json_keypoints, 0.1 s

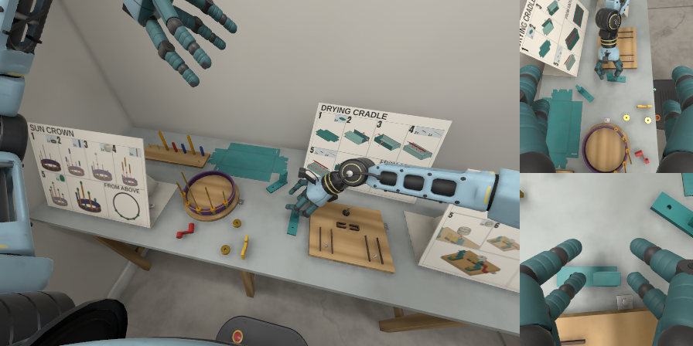R 490 -23 84, 4 57 -82, 100 -8 -1, 42, tips 19 -29 131, 19 29 131, -19 29 131, -19 -29 131. L 454 163 509, 9 -73 -68, -99 -2 -11, 112, tips 19 66 131, 19 -66 131, -19 -66 131, -19 66 131. Base. Camera 132 17 595, 66 14 -74, 21 -98 0
{"right": {"points": [485.4, -91.5, 182.5, 459.6, -20.6, 84.2, 521.1, -25.5, 83.9], "thumb": [18.6, -29.1, 130.7], "index": [18.6, 28.8, 131.4], "middle": [-18.6, 28.8, 131.4], "ring": [-18.6, -28.7, 131.4]}, "left": {"points": [444.0, 251.1, 589.9, 389.0, 162.1, 501.6, 520.0, 164.7, 515.7], "thumb": [18.6, 66.1, 131.0], "index": [18.6, -66.2, 131.0], "middle": [-18.6, -66.2, 131.0], "ring": [-18.6, 66.1, 131.0]}, "base": [0.0, 0.0, 0.000]}

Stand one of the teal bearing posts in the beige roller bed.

{"right": {"points": [485.3, -91.2, 170.3, 459.5, -20.4, 72.0, 521.2, -25.3, 71.7], "thumb": [18.6, -29.3, 130.8], "index": [18.6, 28.7, 131.4], "middle": [-18.6, 28.7, 131.4]}, "left": {"points": [443.9, 251.1, 590.0, 388.9, 162.2, 501.6, 519.8, 164.8, 515.7]}, "base": [0.0, -0.2, 0.000]}
